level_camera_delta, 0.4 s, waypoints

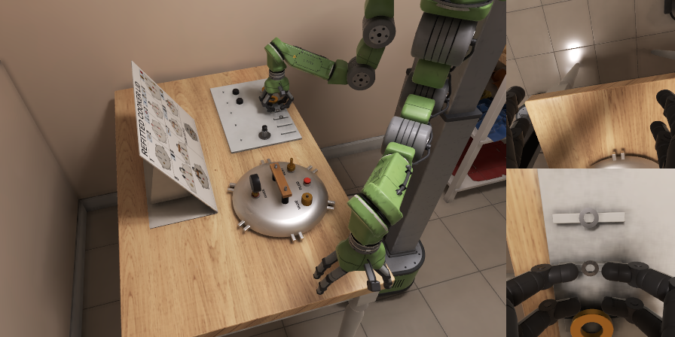R 64 946 1253, 0 100 0, -97 0 -26, 20, tips 18 -18 130, 18 18 130, -18 18 130, -18 -18 130. L 195 792 419, 0 100 1, -100 0 -7, 126, tips 18 74 147, 18 -74 147, -18 -74 147, -18 74 147. Base. Camera 1730, -2 72 70, 100 3 0

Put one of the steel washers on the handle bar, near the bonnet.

R500500500500500500488t500506500i500495500m500494500r500505500 L500500500 B500500500
